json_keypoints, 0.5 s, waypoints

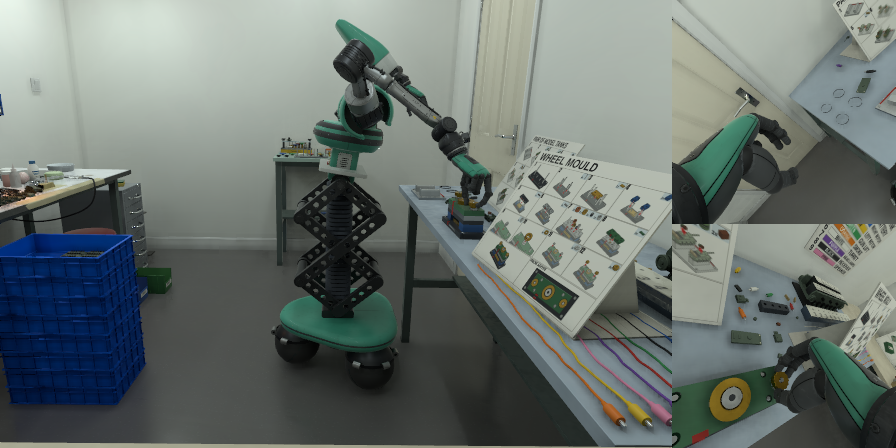R 335 -614 903, 0 1 -100, 73 -68 0, 21, tips 11 28 125, 26 63 125, 5 64 125, -10 43 56, -22 42 51. L 335 347 1124, 1 0 -100, -96 26 -1, 36, tips 15 -21 124, 24 -72 125, 6 -73 126, -10 -40 66, -21 -39 60. Base. Camera -77 -1841 1164, 2 97 -26, 100 -1 2
{"right": {"points": [335.0, -614.9, 1022.6, 320.6, -600.4, 902.6, 350.2, -628.1, 902.5], "thumb": [10.9, 28.0, 124.6], "index": [25.7, 62.9, 125.1], "middle": [5.2, 64.1, 125.1], "ring": [-10.1, 43.3, 55.5], "little": [-22.0, 42.2, 50.7]}, "left": {"points": [333.2, 347.0, 1244.2, 307.9, 354.6, 1123.9, 362.2, 339.8, 1124.6], "thumb": [15.4, -21.0, 124.0], "index": [23.8, -72.1, 125.4], "middle": [6.0, -72.7, 125.5], "ring": [-10.2, -40.3, 66.1], "little": [-21.1, -38.7, 59.9]}, "base": [0.0, 0.0, 0.000]}

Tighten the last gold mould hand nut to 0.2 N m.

{"right": {"points": [335.6, -614.9, 1022.1, 314.3, -593.7, 902.1, 357.5, -634.5, 902.0], "thumb": [14.9, 18.3, 123.2], "index": [24.1, 73.0, 124.8], "middle": [6.2, 72.8, 124.8], "ring": [-10.1, 41.3, 59.5], "little": [-22.0, 41.2, 53.7]}, "left": {"points": [333.5, 347.2, 1244.1, 308.4, 354.7, 1123.7, 362.2, 340.0, 1124.5], "thumb": [15.3, -21.2, 124.0], "index": [23.7, -72.3, 125.3], "middle": [5.6, -72.0, 125.3], "ring": [-10.3, -40.4, 65.3], "little": [-20.7, -38.8, 60.0]}}
